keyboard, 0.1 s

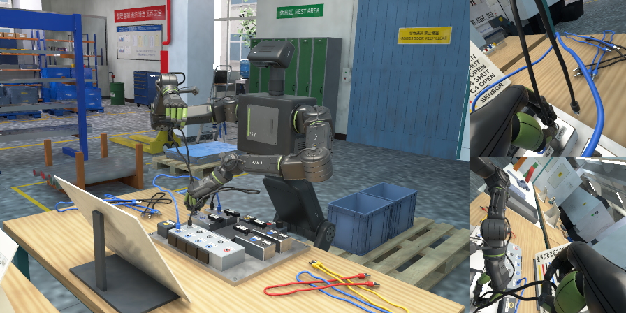R -183 255 1478, 5 95 -31, 39 -31 -87, 0, tips 17 34 107, 19 50 108, 7 45 63, -10 43 56, -22 42 51. L -123 526 1450, -13 96 26, 97 7 22, 6, tips 15 -37 123, 25 -57 125, 7 -59 126, -10 -40 61, -21 -40 55. Base. Camera 612, 1 23 97, 100 -3 0

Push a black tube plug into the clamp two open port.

L> f1 x6 middle 1 0 -1
